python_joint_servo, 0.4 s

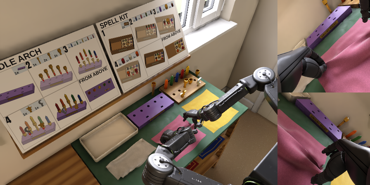R joints 101 32 -119 114 48 -64 97, 517 -86 45, -1 0 -100, 100 0 -1, 65, tips 12 0 105, 18 76 108, 4 78 105, -10 79 102, -23 80 90. L joints 102 34 -119 117 48 -65 98, 507 89 48, 0 0 -100, -100 0 0, 0, tips 14 -47 98, 13 -56 105, 3 -51 104, -10 -50 102, -24 -52 92. Torso joints 647. Base. Camera 118 633 1091, 53 -45 -72, -65 -76 0
right.servo_j([1.760, 0.567, -2.071, 1.988, 0.846, -1.121, 1.697])
right.gripper.move(0.065)
right.move_thumb(0.012, 0.000, 0.105)
right.move_index(0.018, 0.076, 0.108)
right.move_middle(0.004, 0.078, 0.105)
right.move_ring(-0.010, 0.079, 0.102)
right.move_little(-0.023, 0.080, 0.090)
left.servo_j([1.773, 0.587, -2.078, 2.037, 0.837, -1.139, 1.717])
left.gripper.move(0.000)
left.move_thumb(0.014, -0.047, 0.098)
left.move_index(0.013, -0.056, 0.105)
left.move_middle(0.003, -0.051, 0.104)
left.move_ring(-0.010, -0.050, 0.102)
left.move_little(-0.024, -0.052, 0.092)
torso.move(0.647)
base.move(0.000, 0.000, 0.000)

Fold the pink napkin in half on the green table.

right.servo_j([1.725, 0.559, -2.080, 1.972, 0.808, -1.112, 1.713])
right.move_index(0.018, 0.079, 0.106)
left.move_thumb(0.018, -0.069, 0.082)
left.move_index(0.017, -0.034, 0.096)
left.move_middle(0.004, -0.044, 0.101)
left.move_ring(-0.010, -0.051, 0.102)
left.move_little(-0.023, -0.053, 0.092)
